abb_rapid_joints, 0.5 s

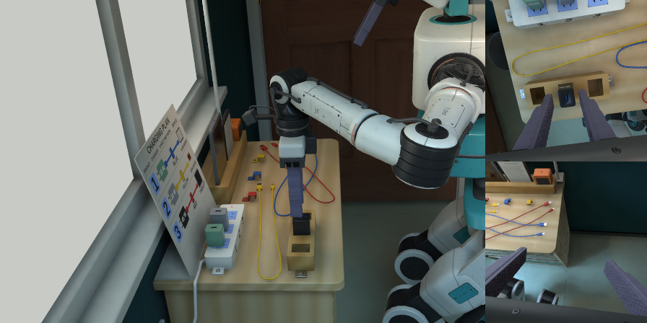R joints 118 81 -65 137 -65 95 -125, 327 -250 278, 46 23 -85, 19 -97 -17, 128. L joints 111 87 -99 121 97 -99 47, 341 399 104, 1 0 -100, 22 -97 0, 42. Torso joints 236. Camera 34 1361 709, 36 -82 -44, -93 -35 -10
T_ROB_R: MoveAbsJ [117.5,80.9,-64.6,136.7,-64.7,94.9,-125.0], vmax, fine, tool0;
T_ROB_R: g_MoveTo 128.0;
T_ROB_L: MoveAbsJ [111.1,87.1,-99.2,121.2,96.6,-99.2,47.5], vmax, fine, tool0;
T_ROB_L: g_MoveTo 41.9;
Set_torso [236.0];

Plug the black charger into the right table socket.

T_ROB_R: MoveAbsJ [117.6,80.8,-64.6,136.7,-64.7,95.0,-124.9], vmax, fine, tool0;
T_ROB_L: MoveAbsJ [110.4,87.8,-99.3,122.2,96.5,-98.9,47.7], vmax, fine, tool0;
